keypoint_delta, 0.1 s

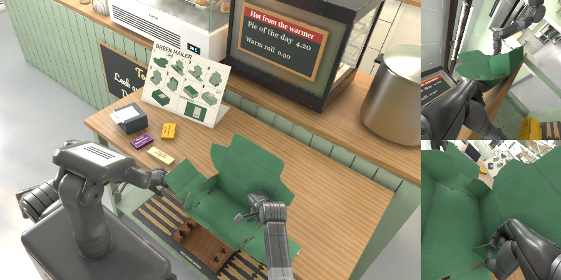R 208 1046 706, 9 99 13, -23 -10 97, 0, tips 17 33 108, 20 47 106, 7 45 63, -10 43 56, -22 42 50. L -107 1096 830, 69 73 0, -72 68 15, 72, tips 15 12 123, 15 -106 123, 7 -44 75, -10 -40 66, -21 -39 59. Base. Camera 1896, 3 70 72, 100 -5 0

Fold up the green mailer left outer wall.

R499502500501500497499499505t501515488i504484487m500500500r500500500l500500500 L511487496496500492492509494t500500500i500500500m500500500r500500500l501500500 B500500500
